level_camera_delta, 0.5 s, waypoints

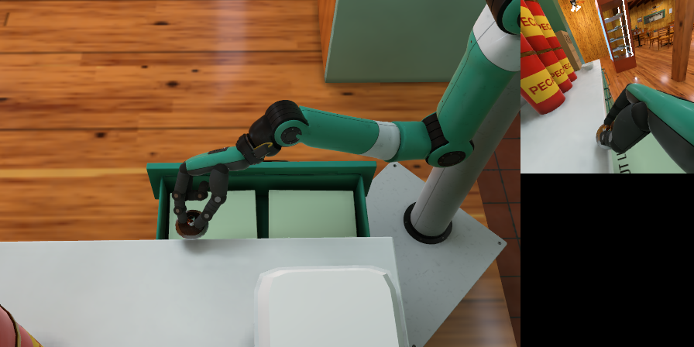R -124 1081 556, -27 66 -70, -94 0 35, 5, tips 21 40 153, 24 76 155, 9 55 79. Camera 1295, 1 85 52, 100 -1 0

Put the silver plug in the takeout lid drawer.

R518578550499499499495t501510497i501490497m500500500
